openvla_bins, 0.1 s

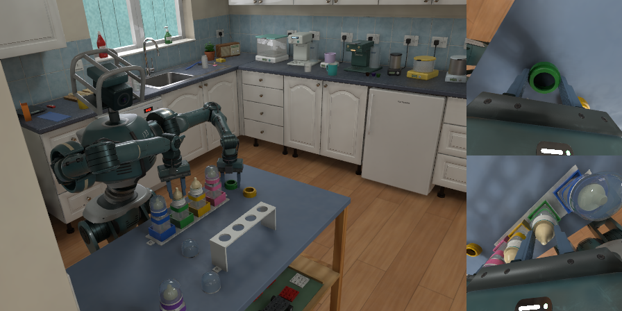R -210 143 1450, 7 91 42, -93 21 -31, 39. L -10 129 1738, 4 90 43, 99 3 -15, 58. Base. Camera 867, -6 -90 -42

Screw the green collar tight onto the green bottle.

128 128 128 128 128 128 120 128 128 128 128 128 128 126 128 128 128
